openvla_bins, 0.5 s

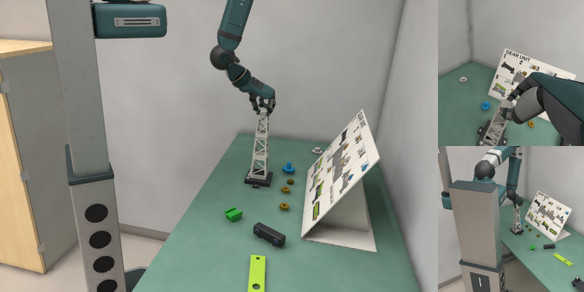R 147 -114 1143, 12 70 71, 94 15 -31, 8, tips 15 31 124, 16 63 125, 7 45 63. Base. Camera 1355, 2 -92 -39

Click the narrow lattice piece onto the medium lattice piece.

128 132 130 128 128 128 0 128 128 128 128 128 128 128 128 128 128 128 128
